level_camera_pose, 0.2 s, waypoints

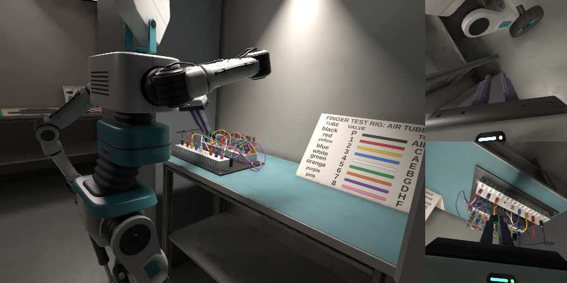R -22 185 1090, 41 82 41, -84 16 52, 13. L -497 694 1165, 49 85 17, -82 52 -23, 30. Base. Camera 1207, 1 21 98, 100 -5 0
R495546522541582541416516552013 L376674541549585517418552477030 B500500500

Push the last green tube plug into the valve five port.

R491552524536582544419504559000
